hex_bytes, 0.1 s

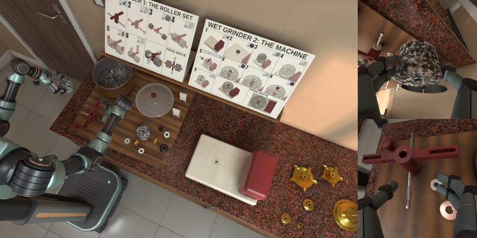R -434 1216 533, -66 75 8, 29 16 94, 70, tips 0 -44 144, 12 43 145, -12 43 145. L -647 1129 674, 50 86 7, -24 6 97, 68, tips 0 45 145, 12 -39 142, -12 -40 142. Base. Camera 1300, 0 92 38, 100 0 0

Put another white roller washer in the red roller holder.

80080080080080080072D800800800800800800800800800800800800800800800942800800800800800800800800800800800800
